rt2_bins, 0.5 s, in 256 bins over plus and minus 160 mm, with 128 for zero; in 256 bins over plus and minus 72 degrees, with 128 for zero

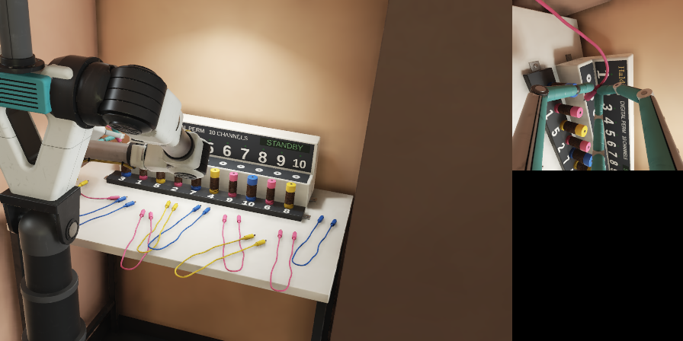R 619 150 176, 89 -2 -45, 34 -62 71, 4, tips 0 -14 197, 3 3 197, -4 5 198. Base. Camera -886 -646 864, 88 19 -43, 25 -97 8

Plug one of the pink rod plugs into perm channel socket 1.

0 188 113 115 183 115 104 202 128 128 128 128 128 128 128 128 128 128 128 128
